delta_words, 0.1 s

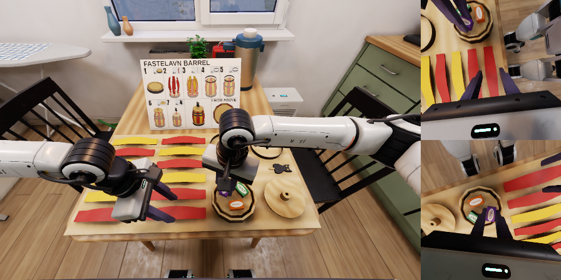R 46 468 209, 0 100 -1, -92 0 40, 25. L -113 466 151, 34 94 1, 3 0 -100, 50. Base. Head 0 49. Camera 536, 0 75 66, 100 0 0

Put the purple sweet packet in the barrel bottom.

R left 1 down 13 near 1 close 8 L right 0 B500500500 E499500
